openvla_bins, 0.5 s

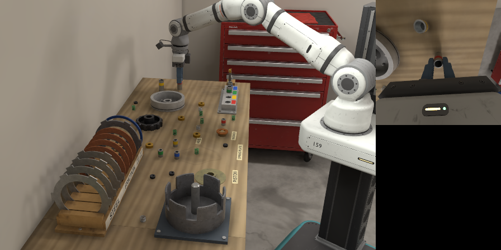R -35 -196 1806, -1 90 44, 13 -44 89, 20. Base. Camera 666, 0 -90 -44

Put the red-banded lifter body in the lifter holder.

151 90 81 128 128 128 1 128 128 128
